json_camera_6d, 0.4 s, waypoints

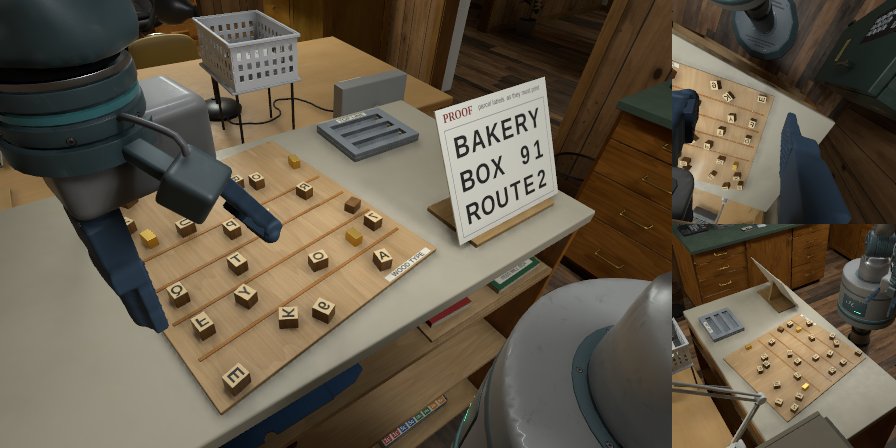R -130 58 295, -3 75 66, -70 45 -55, 90. Base. Camera 514, 3 -75 -66
{"arm": {"position": [-0.130, 0.058, 0.295], "rotation": [0.716, 0.474, -0.513, -0.698, 0.455, -0.553], "gripper": 0.090}, "base": [0.000, 0.000, 0.000]}

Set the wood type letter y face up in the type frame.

{"arm": {"position": [-0.129, 0.058, 0.294], "rotation": [0.716, 0.474, -0.513, -0.698, 0.455, -0.553], "gripper": 0.090}, "base": [0.038, 0.000, -0.001]}
